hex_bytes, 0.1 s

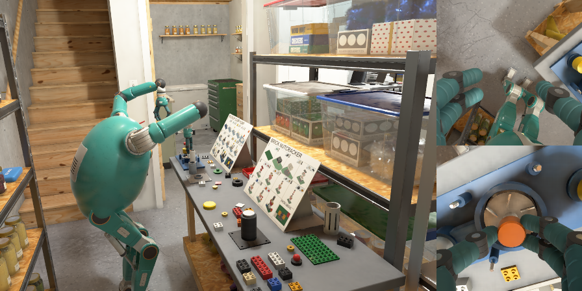R -205 602 2018, -1 100 0, 5 0 100, 21, tips 0 -19 145, 12 19 147, -12 19 146. L -389 440 2244, 0 100 0, 87 0 -50, 55, tips 0 37 146, 12 -35 146, -12 -35 146. Base. Camera 683, -1 27 96, 100 3 0

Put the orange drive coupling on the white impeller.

8007FD8087F4804800F228008008008008008008008008008008008008008008008FD800800800800800800800800800800800800
